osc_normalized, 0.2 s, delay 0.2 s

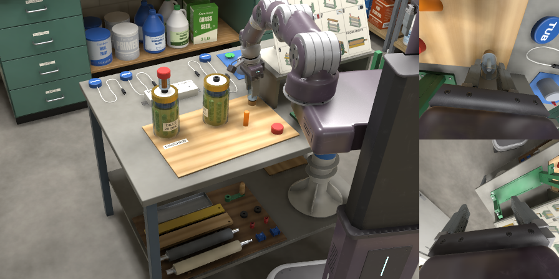R 403 -293 1142, 0 0 -100, 0 100 0, 94. L 587 198 833, 3 -12 -99, 96 26 0, 37. Base. Camera -970 608 1879, 77 -12 -63, -14 -99 2

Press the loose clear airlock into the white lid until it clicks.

[0.000, 0.000, 0.000, 0.000, 0.000, 0.000, -1.00, -0.020, 0.036, 0.210, 0.001, -0.003, 0.101, 0.53, 0.000, 0.000, 0.000]
